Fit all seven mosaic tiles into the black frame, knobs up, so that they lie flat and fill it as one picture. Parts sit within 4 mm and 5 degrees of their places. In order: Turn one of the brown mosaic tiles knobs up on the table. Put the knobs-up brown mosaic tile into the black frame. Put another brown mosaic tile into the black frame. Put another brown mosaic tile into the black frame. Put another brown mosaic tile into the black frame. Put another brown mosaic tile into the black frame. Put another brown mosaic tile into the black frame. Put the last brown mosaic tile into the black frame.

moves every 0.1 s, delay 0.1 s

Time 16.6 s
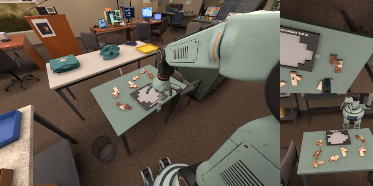C546 R530599336501600500407500463142t500418647i571541647m429541647e545506257

hold
B501499500
B502497502
B503494504
B505491506
B508487507
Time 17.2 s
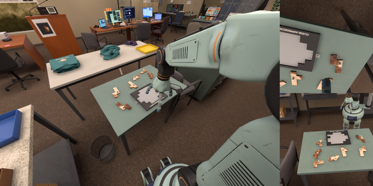C546 R530599336501600500407501463142t500418647i571541647m429541647e546506257

B510484509
B511482511
B513479512
B515476514
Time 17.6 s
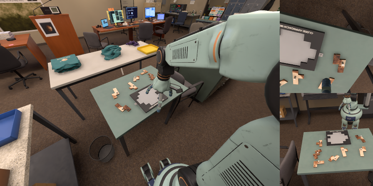C546 R530599336501600500407501463142t500418647i571541647m429541647e545506257

B516474515
B517472517
B519470518
B520468519
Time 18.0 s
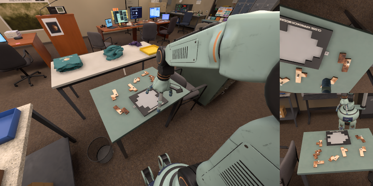C546 R530599336501600500407501463142t500418647i571541647m429541647e546506257

B521466520
B522465521
B523464521
B524462522
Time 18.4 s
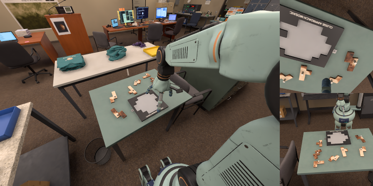C546 R530599336501600500407501463142t500418647i571541647m429541647e545506257

B524462523
B524462523
B524461523
B525460523
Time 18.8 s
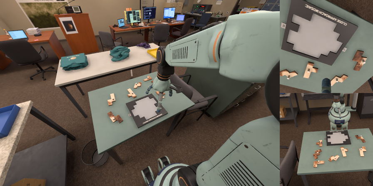C546 R530599336501600500407501463142t500418647i571541647m429541647e545506257

B525461523
B525462523
B524462523
B523463522
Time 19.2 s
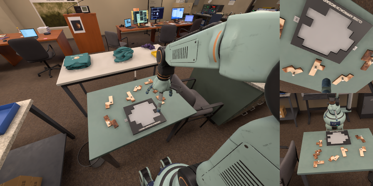C546 R530599336501600500407501463142t500418647i571541647m429541647e545506257

B522465521
B522466521
B521467520
B519468518
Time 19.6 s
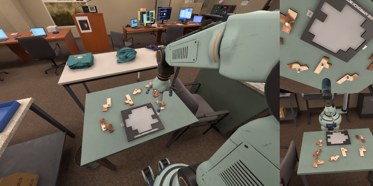C546 R530599336501600500407501463142t500418647i571541647m429541647e545506257

B518470517
B517473516
B515476514
B514478513
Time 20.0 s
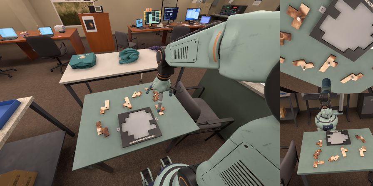C546 R530599336501600499407500463142t500418647i571541647m429541647e545506257

B512481512
B510484510
B508486508
B506489506
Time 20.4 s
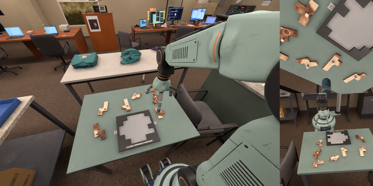C546 R530599336501600499407500463142t500418647i571541647m429541647e545506256

B504493504
B503496503
hold
hold
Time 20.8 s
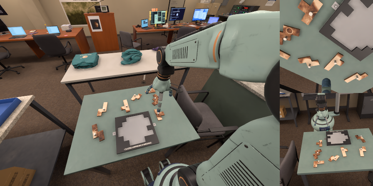C546 R530599336501600499407500463142t500418647i571541647m429541647e545506257

hold
R502509510t500502500i498499500m502499500
R503518522500499500500t500512500i490494500m510494500
R504527533500498500500i490494500m510494500
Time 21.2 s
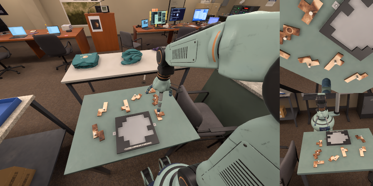C545 R530600338501600500407500463142t500419647i570540647m430540647e545506259

R506532537t500510499i491495499m509495499
R506534539501498500500t500507499i491495499m509495499
R506534540t500505500i490495500m510495500
R507535541501498500500t500505500i489494500m511494500
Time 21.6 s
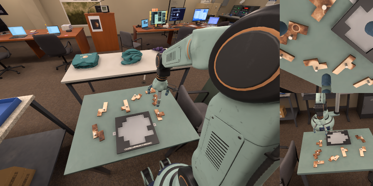C546 R533613352500600499408500461117t500433646i557533647m443533647e542511277

R507535542t500506500i489494500m511494500
R506535541501498500500t500508500i490494500m510494500
R506536540t500509500i490494500m510494500
R506535537502498500500t500509500i490494500m510494500
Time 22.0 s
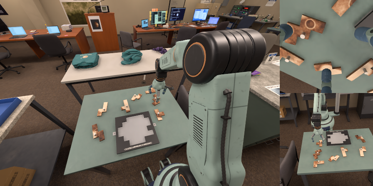C546 R536628370500600498409500458092t500441646i544526647m456526647e541521297

R505536533t500509500i490494500m510494500
R503533524501499500500t500508500i490494500m510494500
R502528514501499500500t500512500i490494500m510494500
R501517507t500512500i490494500m510494500
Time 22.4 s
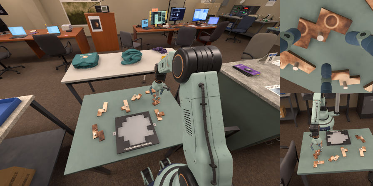C546 R538643384500600499410500456066t500452646i532519647m468519647e541534312

Rt500512500i496497500m504497500
Rt500512500i496497500m505497500
Rt500511500i497498500
Rt500505499i490495497m509495497
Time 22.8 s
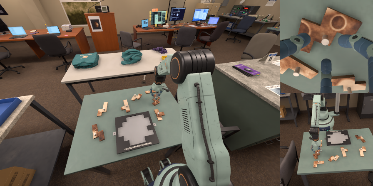C546 R538648386500600500410500456043t500467647i524514647m476514647e541536314

Rt500504500i498499500m501500500
R500501500t500507498i492496497m508495497
R501508500t500502500i503502501m497502501
R501515501t500502501i501501501m499501501
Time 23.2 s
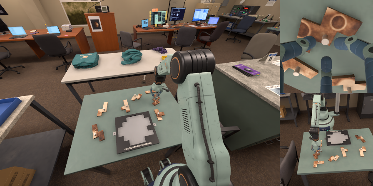C546 R538648386500600500410500456029t500476646i518511645m481511645e541536314

R501515501t500501500i499499500m501499500
R500511501t500499501i501500501m499500501
R500506500t500500501
Rt500500501
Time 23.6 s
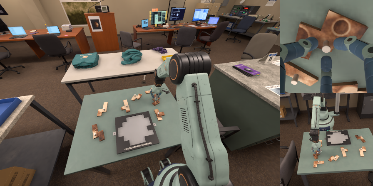C546 R538654386500600500410500456027t500477646i518510646m482510646e541539317

hold
Rt500506499i496498500m504498500
hold
Rt500506500i495498500m505498500
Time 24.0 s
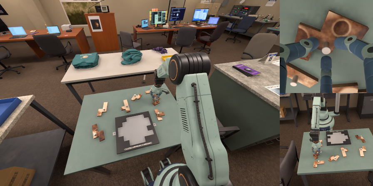C546 R538654386500600500410500456025t500480647i518510647m482510647e541539317

Rt500504500i495497500m505498500
Rt500504500i496497500m505497500
Rt500505500i495497500m505497500
Rt500505500i495497500m505497500
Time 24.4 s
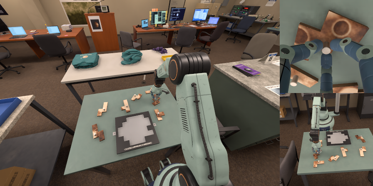C546 R538654386500600500410500456013t500486646i513507647m487508647e541539317

Rt500499500i495497500m501499500
Rt500507496i491495494m510494494
Rt500514492i483490488m518489488
R500499500m518490488
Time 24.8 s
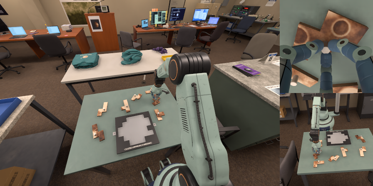C546 R538654386500600500410500456009t500487646i510505647m489506647e541539317

R500493500
R500486500i484492490
R500478500
R500474500t500514492i483492489m518489488
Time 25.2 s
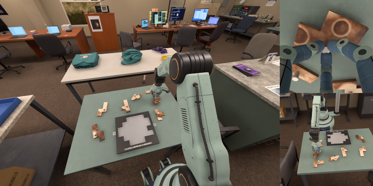C546 R538650386500600500410500456007t500488646i510505646m489506646e541538316

R500482500t500516491i481490487m520488486
Rt500518490i479489485m522487484
Ri478488484m523486483
Rt500518490
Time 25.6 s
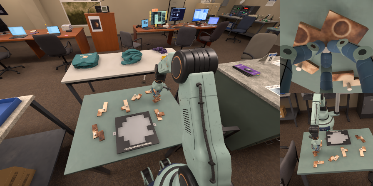C546 R538644386500600500410500456007t500489646i509505646m489506646e542535313

R499499498500499500500
R493494490500495500500
R486489480500491500500
R480487469500487500500
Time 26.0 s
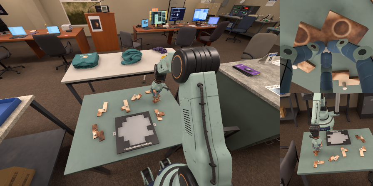C546 R536642383500600500413500451006t500489646i509504646m489506646e541533311

R475488461500483500500
R472493458500482500500i478490485
R471497457499482500500
R470499456499481500500
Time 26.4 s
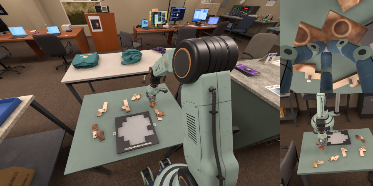C546 R525639367500600501427501432006t500489646i509505646m489506646e538524300

R470500456499481500500
R471500456499482500500
R471499457499482500500i482489486
R471500457500482501500m519490486
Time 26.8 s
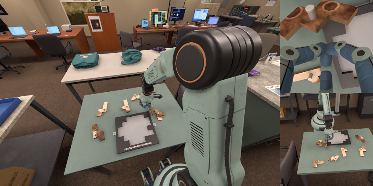C546 R512638348501600500449501414000t500494644i505503644m494503644e534518289

R472500459500482501500t500499503i501500503m500501503
R482500473499488500500
Rt500501502i499500502m501499502
Rt500502499i498499499m502499499
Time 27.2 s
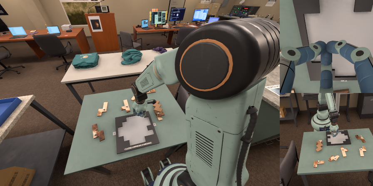C546 R503638334501600501468501405001t500492647i507504647m492504647e533514281

R500500500500500500500t500507496i492495495m509495494
Rt500505498i495497497m506497497
R500500500
R508499504497504502500t500500499i499499498m502499498
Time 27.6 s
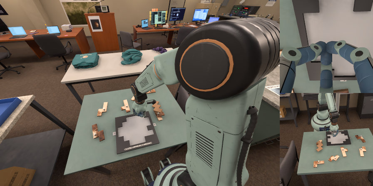C546 R503639334501600501468501405000t500493647i506504646m493504647e532514281

R518498508492509505500t500490500i508504500m493504500
R524497511490512508500t500485500i515509500m485509500
R526497512490513509500t500482500i516510501m483509500
R526497511490513508500m488507500
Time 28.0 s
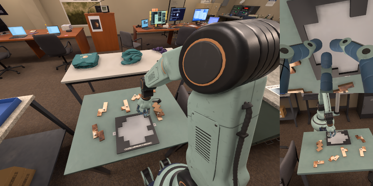C546 R510637337491599490456487411021t500481647i516509646m485509647e535515284

R526497511489513508500
R526497511489513508500
R526497511489512508500i501500500
R526497510489512508500
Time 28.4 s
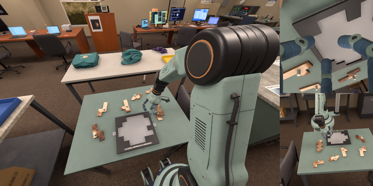C546 R521636341476594478443467425039t500472646i524514647m476514646e541517291

R526498510489513508500
R526498510489513508500
R526498511489513508500
R526498510489513508500
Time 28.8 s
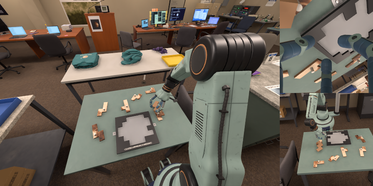C546 R532634345459586469435449444040t500472646i524514647m476514646e548522299

R526498510489513508500
R526499510489513508500
R526501510489513508500
R526504510490513508500
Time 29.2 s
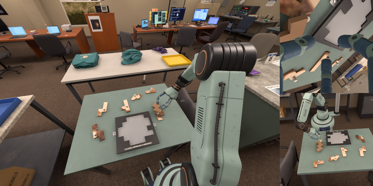C546 R543633349443574466433433467040t500472646i524514647m476514646e557529307

R525507510490513508500
R522512510489513508500
R520516509489513508500
R514521507489513509500
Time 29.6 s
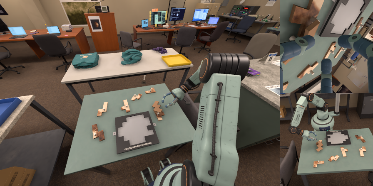C546 R552636354428561468438422491040t500472646i524514647m476514646e568539315

R506524505490513508500
R497523502493509505500
R489518498
R489512497
